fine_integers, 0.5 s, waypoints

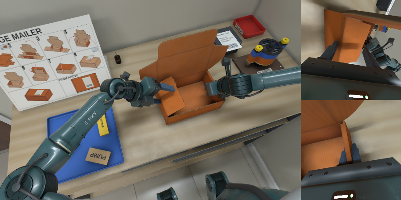R 520 -156 28, 55 1 -84, 1 -100 -1, 9. L 494 59 110, 2 -77 -64, 1 -64 77, 73. Base. Camera 196 174 678, 46 -10 -88, -29 -96 -5
51977,-15603,2806,-30000,-115,-8901,931,49437,5864,11049,22669,237,114,7306,0,0,0

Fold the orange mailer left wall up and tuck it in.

52106,-15833,1716,-30008,-149,-9061,819,50138,6240,8477,25069,775,1945,4806,49,42,-1
